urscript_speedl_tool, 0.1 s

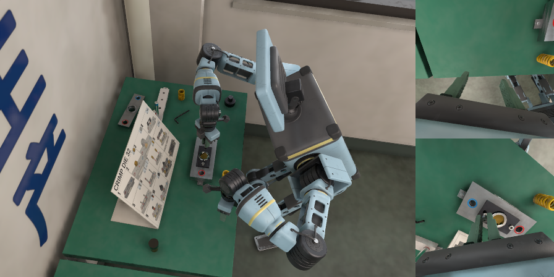R 73 1329 934, -1 100 0, 61 0 -79, 12. L 150 1284 601, 1 100 -1, 39 1 92, 70. Base. Camera 2260, 5 81 58, 100 -6 0

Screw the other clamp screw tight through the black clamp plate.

speedl(in_tool([0.000, 0.002, 0.042, -0.01, 0.09, -0.02]), a=5) # right
rq_move(254) # right
speedl(in_tool([0.000, 0.000, 0.000, 0.00, 0.00, 0.00]), a=5) # left
rq_move(93) # left
set_base([0.000, 0.000, 0.00])
